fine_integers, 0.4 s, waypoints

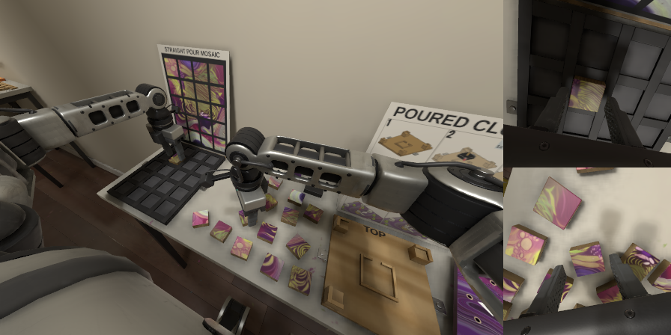R 329 146 40, 0 0 -100, 72 69 0, 58. L 426 487 43, 1 0 -100, -1 -100 0, 49. Base. Head 25 44. Camera 115 35 433, 65 30 -69, 42 -91 0
32913,14623,3988,12325,28894,43,5777,42646,48656,4257,31400,-223,81,4875,0,0,0,4360,7665

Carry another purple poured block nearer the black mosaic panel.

33548,4104,5908,15974,27069,-38,5777,40591,41574,5942,31298,-2365,35,4875,-5,2,3,4339,7667
